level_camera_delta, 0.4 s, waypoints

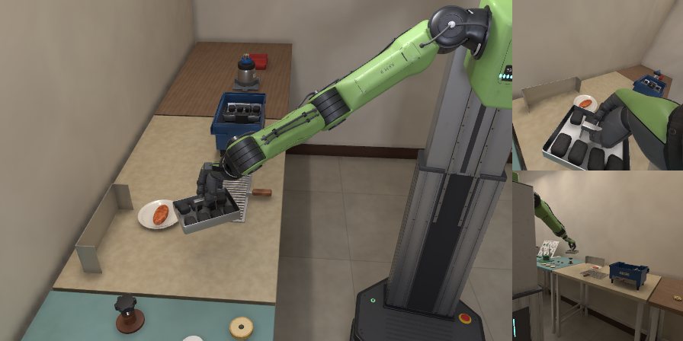R -136 708 885, -29 95 -10, -38 -2 92, 7, tips 16 36 124, 24 58 126, 6 58 125, -10 43 56. Base. Camera 945, 0 57 82, 100 1 0

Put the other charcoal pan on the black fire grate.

R500498501500500500493t503520493i498489496m499490495r500500500 B500500438
